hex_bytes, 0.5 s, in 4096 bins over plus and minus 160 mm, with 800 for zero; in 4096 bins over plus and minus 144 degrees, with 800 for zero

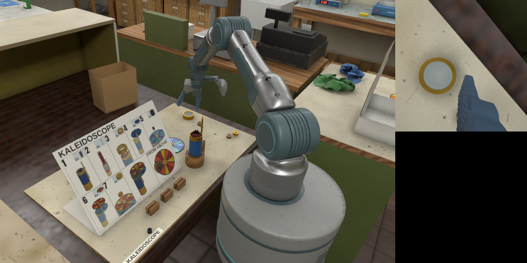R 29 763 1340, 1 98 20, 100 0 -6, 78. Camera 849, 3 57 82, 100 -5 0

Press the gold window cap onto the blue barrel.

7B07F19D98007FE7FE2E8
